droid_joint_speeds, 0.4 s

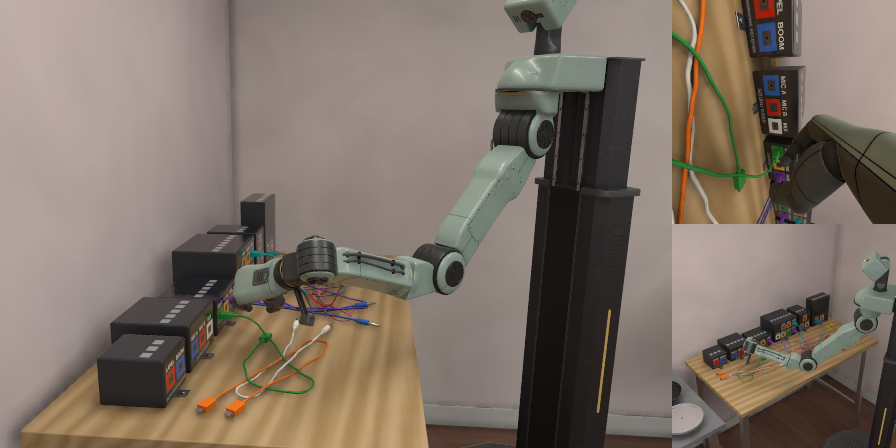R joints -20 39 70 -61 -93 8, 733 9 91, -23 -75 -62, 95 -32 4, 15, tips 20 32 148, 20 80 150, 8 52 90, -13 48 79. Torso joints 547. Base. Camera 963 1182 525, -32 -93 -20, -95 32 1

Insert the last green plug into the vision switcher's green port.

[-0.04, 0.33, -0.82, -0.06, -0.13, 0.62, 0.87, 0.000, 0.000, 0.000, 0.000, 0.000, 0.000, 0.000, 0.000, 0.000, 0.000, 0.000, 0.000, 0.000, 0.000, 0.000, 0.000]
